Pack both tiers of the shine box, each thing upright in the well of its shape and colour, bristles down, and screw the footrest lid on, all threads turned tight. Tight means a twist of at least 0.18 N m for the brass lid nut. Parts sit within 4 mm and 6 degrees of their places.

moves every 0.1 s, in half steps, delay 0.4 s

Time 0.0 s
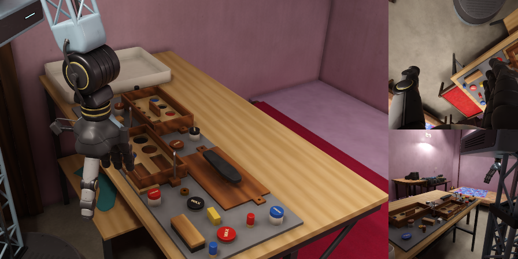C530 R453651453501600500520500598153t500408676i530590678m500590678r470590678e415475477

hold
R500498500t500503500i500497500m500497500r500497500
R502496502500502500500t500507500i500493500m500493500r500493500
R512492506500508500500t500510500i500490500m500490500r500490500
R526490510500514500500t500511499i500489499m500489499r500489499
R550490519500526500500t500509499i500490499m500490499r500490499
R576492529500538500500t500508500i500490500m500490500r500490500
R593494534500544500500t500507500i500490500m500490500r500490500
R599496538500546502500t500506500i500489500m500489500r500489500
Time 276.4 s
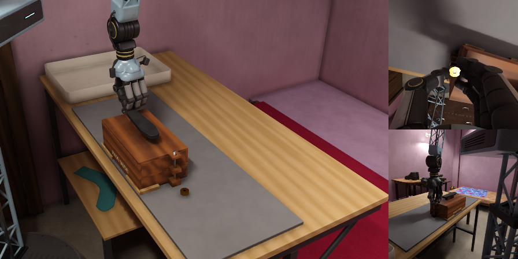C530 R445682610501600498573498432022t500480675i530515676m500525679r470514676e452501584

Rt500499500i500501500m500500499r500501500
Rm500501500
Ri500502500r500502500
Rt500499500i500502500m500501500r500502500
Rt500499500i500503500m500502500r500503500
Rt500494500i500507501m500505500r500507501
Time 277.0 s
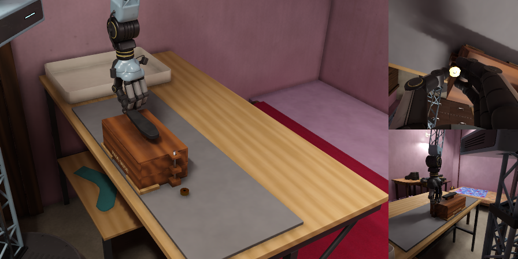C530 R445682610502600498575497434022t500479675i530514676m500525679r470514676e452501585

Rt500490500i500511501m500508499r500511501
Ri500510502m500508499r500511502
Rt500495500i500508501m500504499
Ri500504501m500499500r500504501
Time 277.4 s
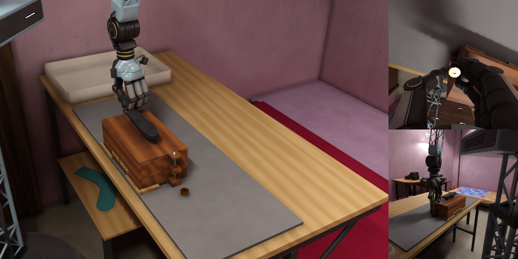C530 R445682610502600498576498435027t500477675i530516676m500527679r470516676e452501585

Rm500496500
R500486500m500495500r500502500
R500468500500502500500i500501500m500497500
R502458496502506500500
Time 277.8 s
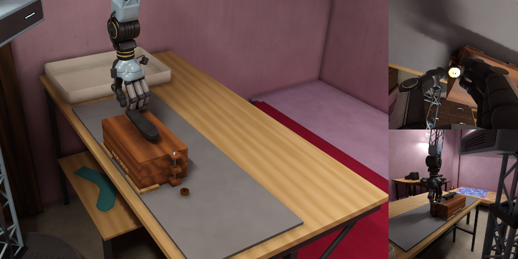C530 R445682610502600498576498435043t500469675i530527677m500534678r470527677e452501585

R508460488502512500500
R519464468500518500500
R531466447500526500500
R543470429500530500500
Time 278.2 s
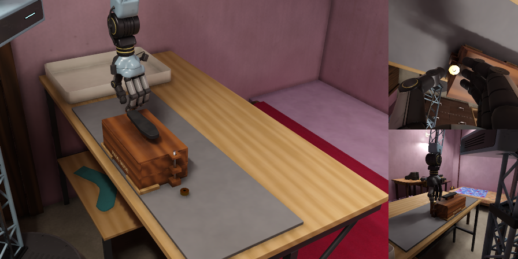C530 R445678610502600498575498434038t500468675i530529678m500530678r470529678e450498585

R551480415500534500500
R554490409502536500500
R556498409502538500500
R556500409500538500500
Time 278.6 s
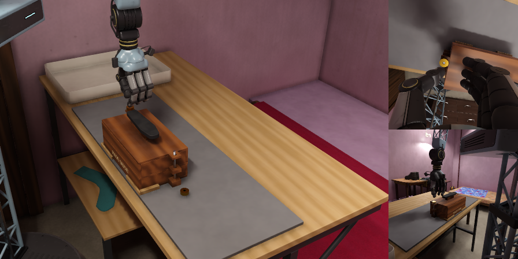C530 R451670602502600499563498423038t500468675i530529678m500530678r470530678e447489577

R556500407500536500500
R556500407500536500500
R556500407500538500500
R556500409502538500500e500512404
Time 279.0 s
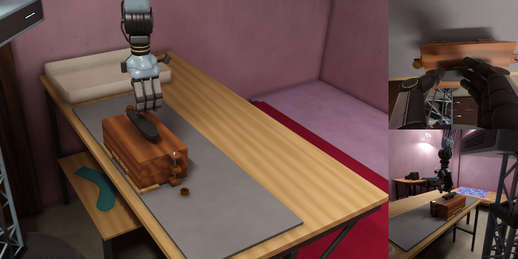C530 R461668585501600499543499410038t500469675i530529678m500530678r470530678e450487558

R556500409502536500500
R554504409500536500500
R554510409500536500500
R555526415500536500500
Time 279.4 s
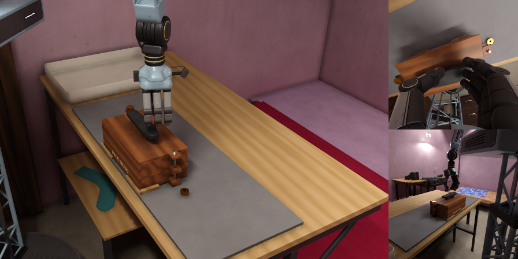C530 R475668562501600499512499401038t500469675i530529678m500530678r470530678e453489535

R549544419500538500500
R541564431500538498500e524560476
R531582447500536498500e532568495
R521586468500532498500e536572509
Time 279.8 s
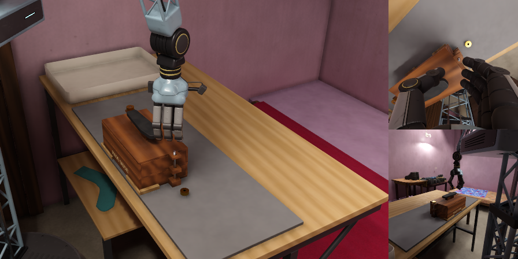C530 R487670542500600500484500401038t500469675i530529678m500530678r470530678e452493514

R512580482500530498500e534564521
R504566490498524498500e528550528
R502550498498516498500e522540528
R500528500500510500500e514524522
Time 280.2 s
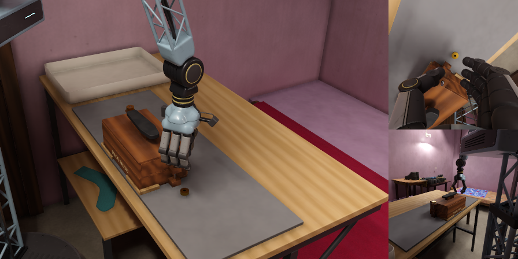C530 R495685528499600500457500410038t500469675i530529678m500530678r470530678e456507505

R500510502500504500500e506506514
Re502498508
hold
hold
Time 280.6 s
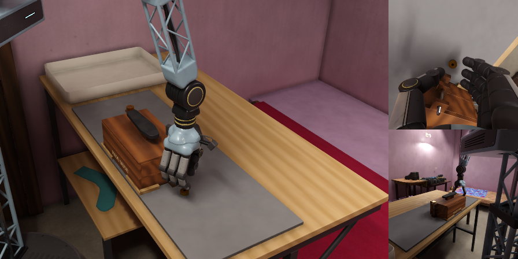C530 R496698526499600500443500418038t500469675i530529678m500530678r470530678e462520508

hold
hold
hold
hold
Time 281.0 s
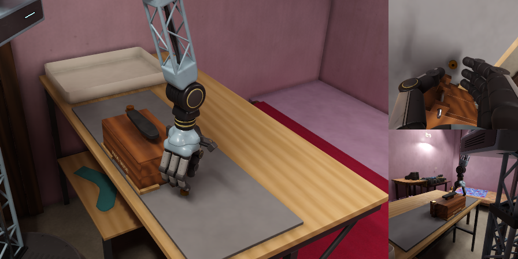C530 R496699527500600500442500418038t500469675i530529678m500530678r470530678e463520509

hold
R498518502t500499500i500501500
R496536502t500502500i500499500m500499500r500499500
R498544502t500500501i500500501
R500542500t500502500i500499500
R498534500t500499500
R498524500
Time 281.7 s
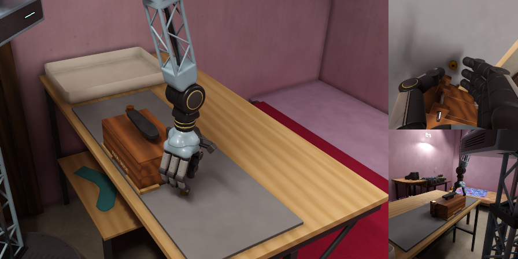C530 R496701527499600500442500418038t500468675i530530678m500530678r470530678e463522510

R502510500
R500504500
hold
hold
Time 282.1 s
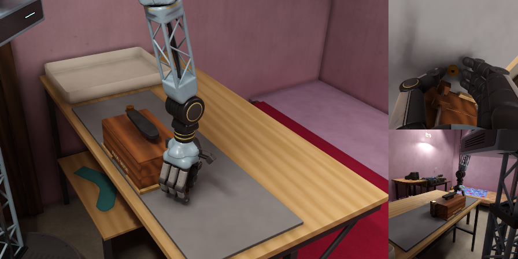C530 R496709527499600500442500418037t500469676i530529678m500529678r470529678e466530511

Rt500503500i500498500m500497500r500497500
Rt500506500i500494500m500494500r500494500
Rt500510500i500491500m500490500r500491500
Rt500502500i500501500m500499500r500501500
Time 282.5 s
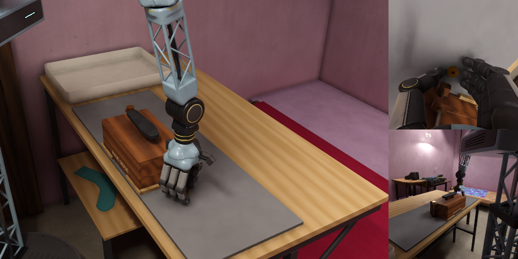C530 R496710527500600500442500418037t500468676i530529678m500529678r470529678e466531512

R500502502t500503499i500499500m500496499r500499500
Rt500506498i500498499m500494498r500497499
Rt500508498i500495499m500493499r500494499
hold
R500488500t500504499
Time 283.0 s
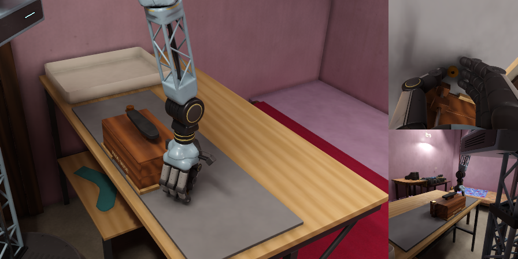C530 R496710527499600500442499418029t500474676i530522678m500527678r470523678e466530512

R500466500t500504499i500498500m500495499
R500438500i500498500m500493498r500499500
R500416500e474424486
R500404500r500499500
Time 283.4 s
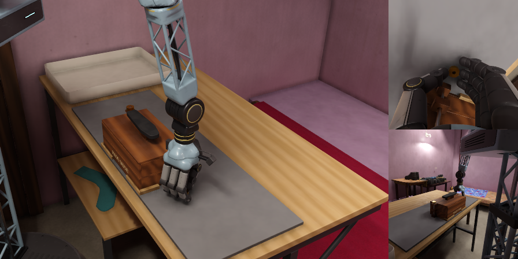C530 R496711527500600500442500418023t500478674i530521677m500524678r470520677e466531512

R500400502i500499500r500499500
R498400502
R498402504t500504499e456424479
R500404506e456428485
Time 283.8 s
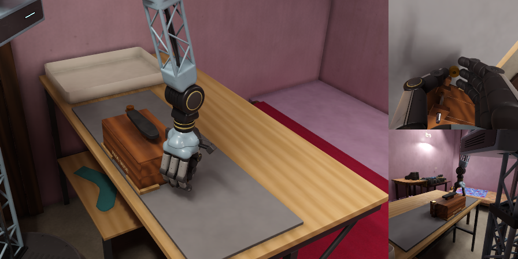C530 R496701527500600500442500418022t500479674i530519677m500524678r470519677e463520510

R498408510m500493498
R496424510r500499500
R498452512
R498476512
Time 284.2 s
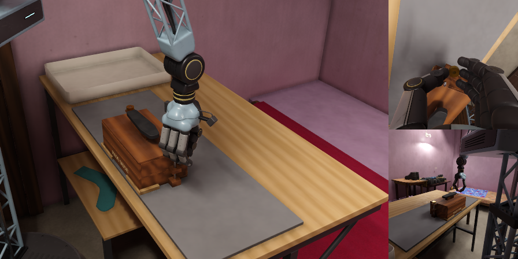C530 R496676527500600500442500418022t500479675i530518677m500524678r470518677e454501507

R498490514
R496496516
R494500522
R494500520
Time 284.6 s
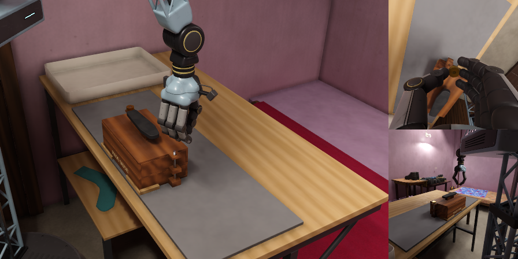C530 R495660530500600500442500418022t500479675i530518677m500524678r470517677e446489505

hold
hold
hold
hold
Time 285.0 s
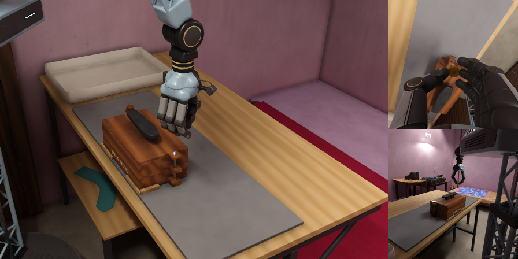C530 R494659534500600500442500418022t500479675i530518677m500524678r470517677e446488507

R510502498498478496500
R522504496494454490500
R534504495492432486500e508500518
R540502497490414484500e506500520
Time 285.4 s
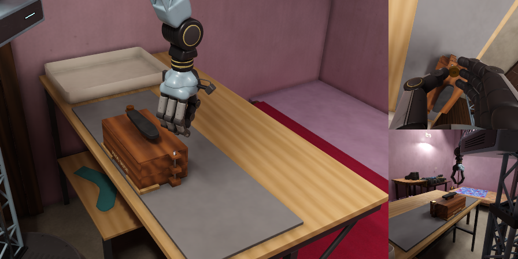C530 R494659535500600500442500418022t500479675i530518677m500524678r470517677e446488508

R542500501486406484500
R538500505486404484500
R536498513486404486500
R532498517484406488500e506500520
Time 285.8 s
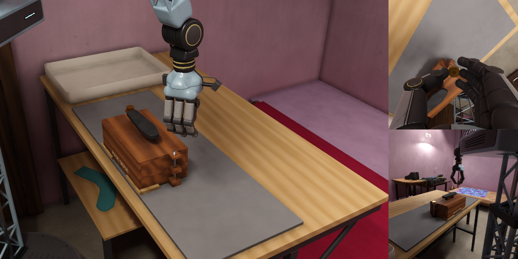C530 R499660534506600497471499404022t500479675i530518677m500524678r470517677e447489509

R528498522484406488500
R524498524484404488500
R518500526482404490500
R512500528482404490500e506496530
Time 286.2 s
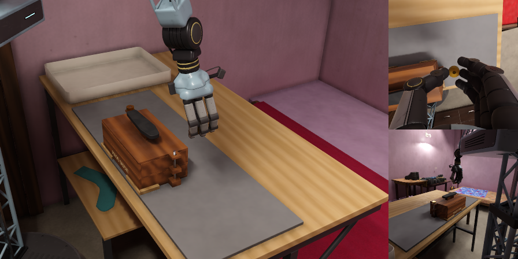C530 R507660535519598496541489409022t500479675i530518677m500524678r470517677e448489511

R509500532482404490500e507494540
R503500534482406492500e505492544
R497500530480406494500e505494546
R492502526480406494500e505494546
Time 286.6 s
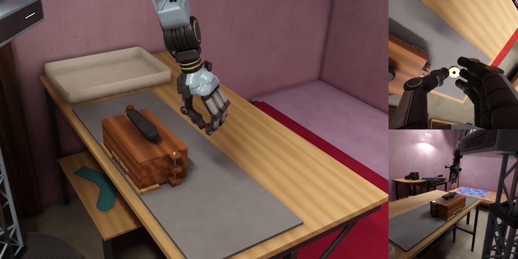C530 R513660540528596501589475462022t500479675i530518677m500524678r470517677e449490515

R486504526482404494500e505496542
R480506526482404496500e505500538
R474506520482404496500e503498534
R468506519480394496500e503498536
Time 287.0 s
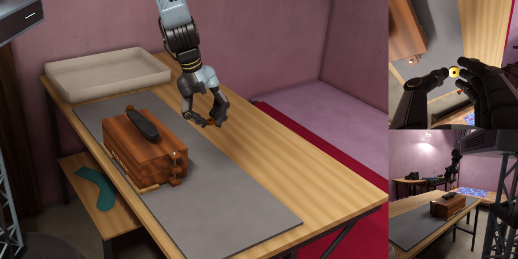C530 R514660548529595509589470535022t500479675i530518677m500524678r470517677e451488524

R466506517480396498500e503498534
R464508511482402500500m500492498e503500530
R464508501484404500500e501500530
R462506497484406502500e500500528
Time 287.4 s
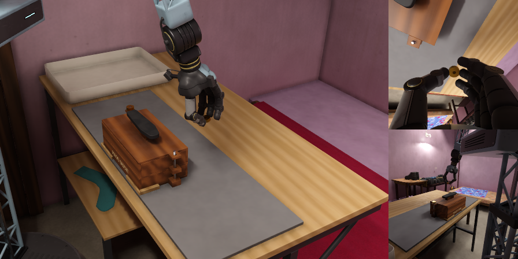C530 R510661553525596515543476587022t500479675i530518677m500524678r470517677e451488531

R462504493484406504500e500498528
R462504485484404504500e500500528
R462504479484404506500
R464502475486408508500
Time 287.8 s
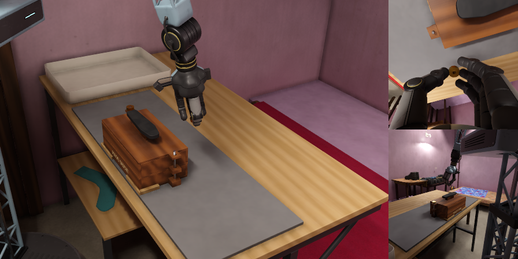C530 R502663555513598516468489594022t500478675i530518677m500523678r470517677e452488537

R472500474488424510500
R480502478490444508500e504504500
R490520490494470504500e512516486
R496538496e520532486
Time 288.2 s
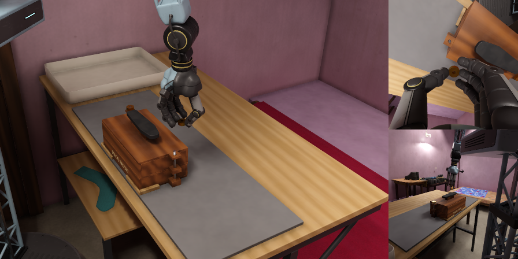C530 R495664553502599510417496556022t500478675i530518677m500523678r470517677e452487542

R500544498e522536486
R500538502e520534486
R500530502e516528490
R500524500e512522492
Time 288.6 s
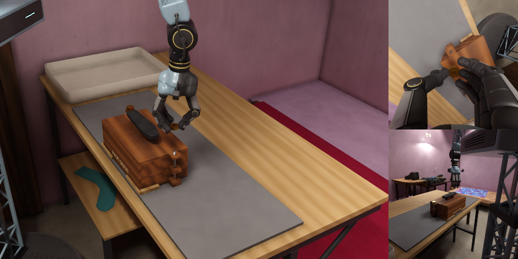C530 R489666548493600501400493507022t500478675i530518677m500523678r470517677e453489541

R500514500e506514492
R498508500e504508492
R498504500e502504494
hold
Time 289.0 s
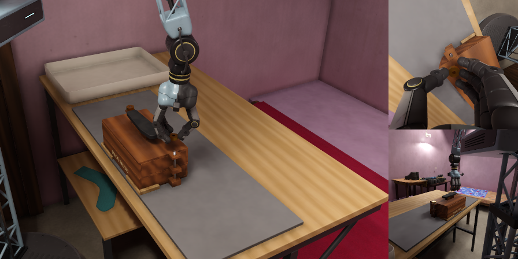C530 R489675548493600501400493507022t500478675i530518677m500523678r470517677e457496538

hold
hold
hold
hold
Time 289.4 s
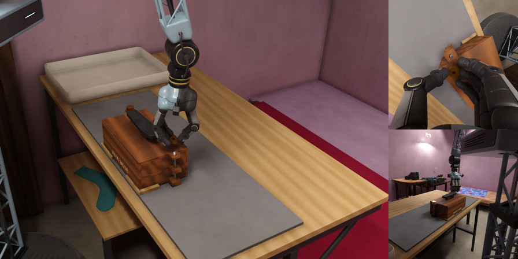C530 R489677548493600501400493507022t500478675i530518677m500523678r470517677e458498537

hold
R502500488
R504502476500500498500e500502480
R504502472e500502474
R502502472498500498500e500502474
R502504476
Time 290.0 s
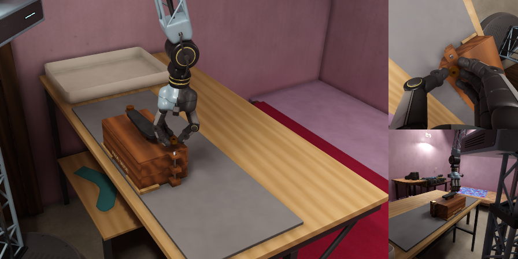C530 R489677548493600501400493507022t500478675i530518677m500523678r470517677e458498537

R502504482500500498500
R504502490e500506484
Re498500486
R500502500
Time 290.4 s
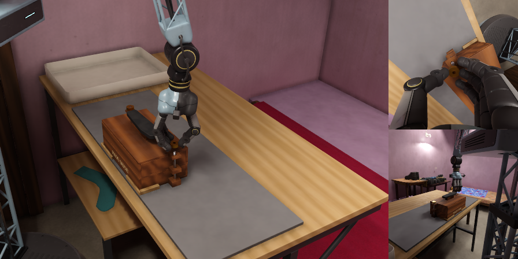C530 R489678542494600500400494507022t500478675i530518677m500523678r470517677e458499532

hold
R500504500
R500504500
R498504500
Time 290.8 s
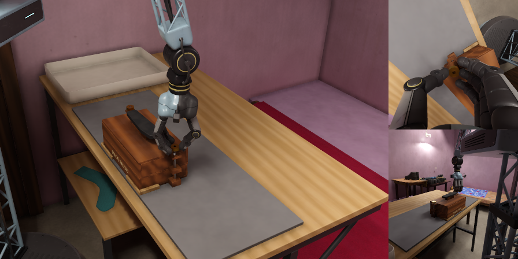C530 R490678540495600500400495507022t500478675i530518677m500523678r470517677e458500528

R496502500
hold
R500500498
R504502498
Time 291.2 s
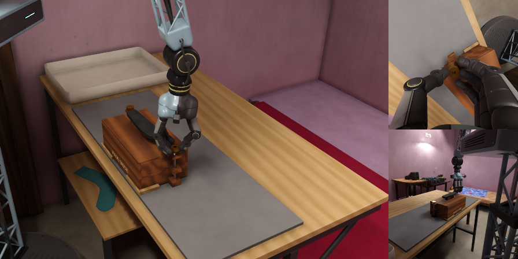C530 R490679540495600500400495507022t500478675i530518677m500523678r470517677e458500528

R504502500
R500500502
R500502504t500503499i500499500m500491497
R500504502
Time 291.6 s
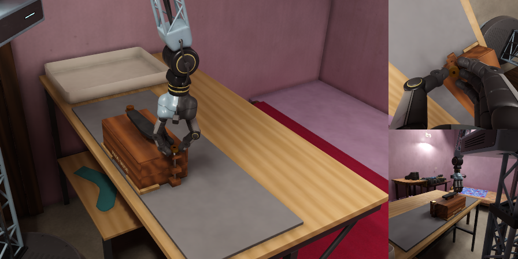C530 R490679540495600500400495507022t500478675i530518677m500523678r470517677e459500528

R500504498
R500506498
R500506498
R500506500
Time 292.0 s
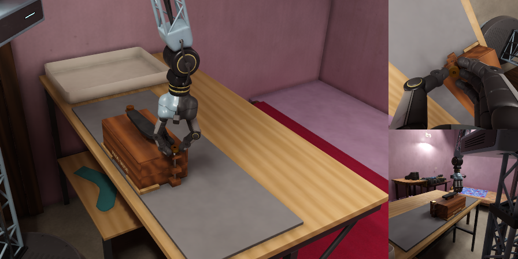C530 R490679540495600500400495507022t500478675i530518677m500523678r470517677e459501528

hold
hold
hold
hold
